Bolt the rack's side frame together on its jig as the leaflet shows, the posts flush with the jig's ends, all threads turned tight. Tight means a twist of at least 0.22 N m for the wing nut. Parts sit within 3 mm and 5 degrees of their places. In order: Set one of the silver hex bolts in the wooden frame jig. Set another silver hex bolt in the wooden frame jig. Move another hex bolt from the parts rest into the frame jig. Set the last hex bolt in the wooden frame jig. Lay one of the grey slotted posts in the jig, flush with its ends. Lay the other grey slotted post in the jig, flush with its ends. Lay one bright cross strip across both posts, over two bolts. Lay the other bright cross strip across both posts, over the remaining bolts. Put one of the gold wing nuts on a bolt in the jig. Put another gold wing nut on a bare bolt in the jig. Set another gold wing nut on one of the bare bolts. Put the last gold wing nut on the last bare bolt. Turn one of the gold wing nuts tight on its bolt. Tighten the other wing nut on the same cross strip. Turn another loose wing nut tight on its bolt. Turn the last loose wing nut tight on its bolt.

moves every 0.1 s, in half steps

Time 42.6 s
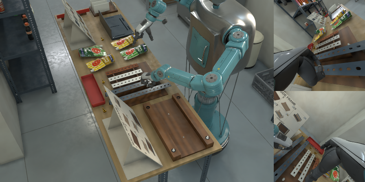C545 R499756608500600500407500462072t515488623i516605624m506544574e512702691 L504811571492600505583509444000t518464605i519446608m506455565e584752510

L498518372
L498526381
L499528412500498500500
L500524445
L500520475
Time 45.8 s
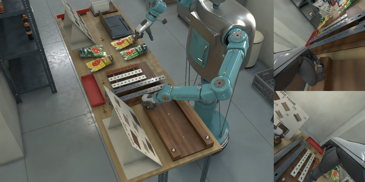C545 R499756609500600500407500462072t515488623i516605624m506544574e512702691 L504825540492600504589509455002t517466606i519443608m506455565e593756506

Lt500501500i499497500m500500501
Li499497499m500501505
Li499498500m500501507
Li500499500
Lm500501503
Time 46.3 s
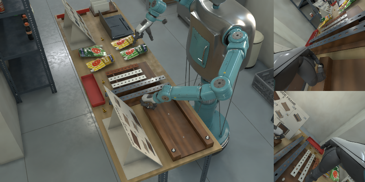C545 R499756609500600500407500462072t515488623i516605624m506544574e512702691 L504825540492600504589509455004t517467606i518439608m506457572e593756506

Lt500500501m500500502
R500502500t500503501i500498501 L500496500m500500502
R507518501t500508501i500492501 L500480500500502500500
R513536502t500511501i500489501 L497462504499504498500
R520556503499500503500t500511500i500488500 L491446521498514496500m500500501
R524572503t500510497i499487491 L484442542497524495500
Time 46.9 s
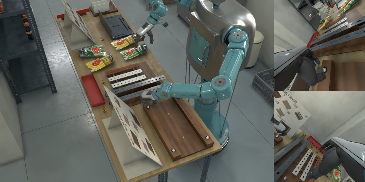C545 R501763609499600500407499463055t515499624i516594625m506544574e510705690 L503818542493600503587507451004t517467607i518439608m506457574e592753506

R530592502499500503500t500511492i500487485e484534479 L471446574496534493500
R533608503497498504500t501513483i501489484e483544473 L463456601493542490500
R532616505497498504500t500510485i501490490 L459468615493544490500
R531618506497500504500t500510490i501490497 L456476618491544491500e405488582
R527618504498500505500t500510496i501490499 L456482621490544494500e407488597
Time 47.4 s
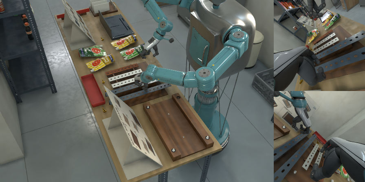C545 R509791610496600498408496462027t516517607i516573608m506544574e506719683 L494808567502600498564498423004t517467607i518439608m506457574e572749519

R521618500t501511499i501490500 L458488617490542494500e415492609
R512620501497500504500t501510500i500495500 L468494594493532495500e436496597
R505616502497500504500i500496500 L477496567494524497500
R505588502t501504500i500498500 L486498542497516499500
R503556501499498503500t500496499i501497499e503538489 L494500526498510501500
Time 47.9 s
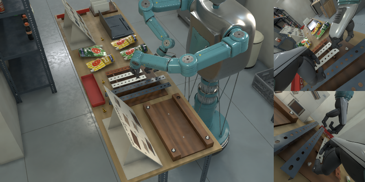C545 R513820610493600497408493462009t517530607i518564608m506543574e504739675 L486806589504600491540490409004t517467607i518439608m506457574e556748542

R500530500t500502497i501491496m500500498 L497500511
R500518500t500501500i500499500m500500501
Rt500504499i500497499m500500499
R499504498t500501501i499504502m500500501
hold
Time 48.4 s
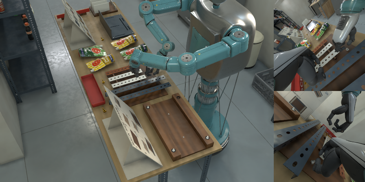C545 R512825610492600497408492461005t517532605i518560607m506543573e505742674 L486806590504599490538490408004t517467607i518439608m506457574e556748544

R500500500m500500501
hold
hold
hold
R502516504
R502532508
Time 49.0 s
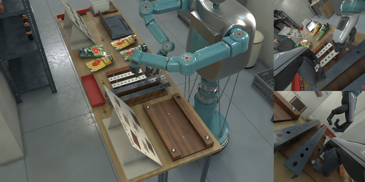C545 R512826610492600497408491461007t517531606i518563608m506543574e505743675 L486806590503599490539490408004t517467607i518439608m506457574e556748544

R501536506
R499528503
R500520500
R502512499
R500506500
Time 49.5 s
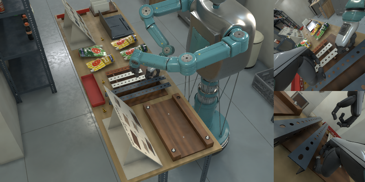C545 R513833611492600497408492461007t517531606i518563608m506543574e506748674 L486806590504599490539490408004t517467607i518439608m506457574e556748544

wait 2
R500500500
Rt500502500i500497500
Rt500505500i500495500
hold
Ri500495500
